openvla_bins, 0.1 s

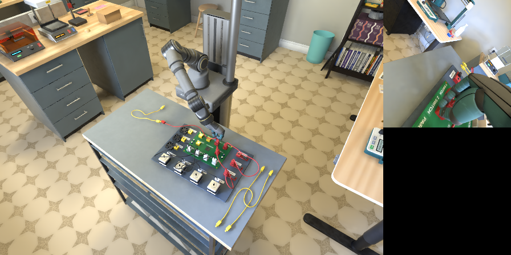R 125 58 1117, 4 72 70, 84 35 -41, 0, tips 8 34 103, 16 42 103, 6 38 52. Base. Camera 1758, -5 -68 -73

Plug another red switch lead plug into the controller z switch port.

128 127 128 128 128 128 0 128 128 128 128 128 128 128 128 128 128 128 128
